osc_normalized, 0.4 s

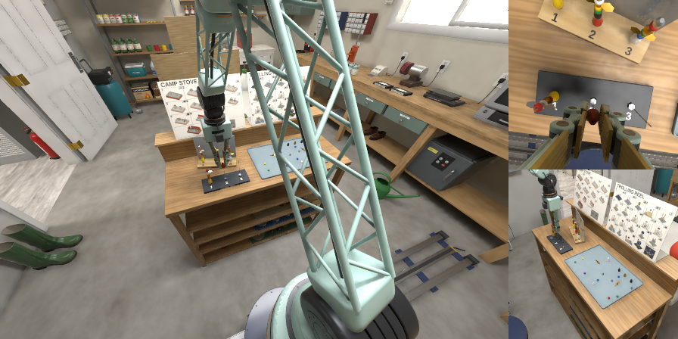R 724 113 993, 0 0 -100, 0 -100 0, 19. Camera 56 182 1583, 67 -25 -70, -34 -94 0

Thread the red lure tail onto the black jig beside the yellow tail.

[0.004, -0.001, -0.378, 0.000, 0.000, 0.000, 0.85]
